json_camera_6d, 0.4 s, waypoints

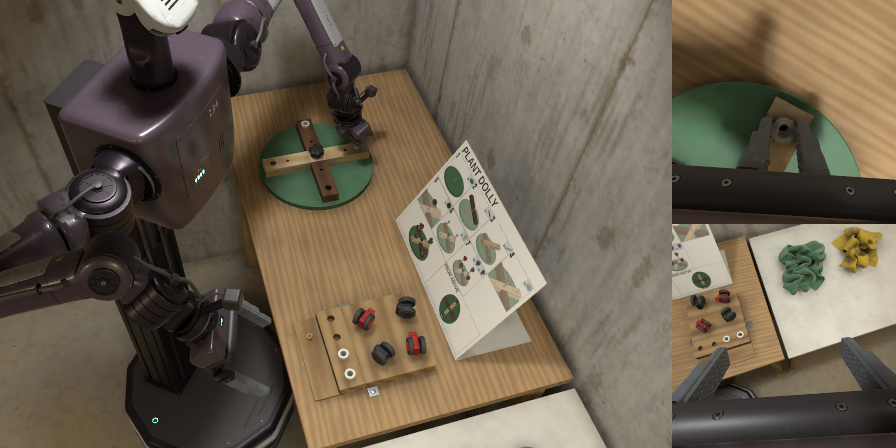R -117 201 1043, 62 48 61, 4 77 -64, 110. L 63 -225 1869, 22 43 88, 63 63 -46, 22. Base. Camera 1393, 3 -62 -79
{"right": {"position": [-0.117, 0.201, 1.043], "rotation": [0.780, -0.423, -0.461, 0.038, 0.767, -0.640], "gripper": 0.110}, "left": {"position": [0.063, -0.225, 1.869], "rotation": [0.749, -0.648, 0.136, 0.626, 0.627, -0.463], "gripper": 0.022}, "base": [0.000, 0.000, 0.000]}

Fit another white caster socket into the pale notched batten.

{"right": {"position": [-0.117, 0.202, 1.043], "rotation": [0.779, -0.424, -0.462, 0.038, 0.767, -0.640], "gripper": 0.110}, "left": {"position": [0.063, -0.221, 1.873], "rotation": [0.749, -0.648, 0.137, 0.626, 0.626, -0.464], "gripper": 0.000}, "base": [0.000, 0.000, 0.000]}
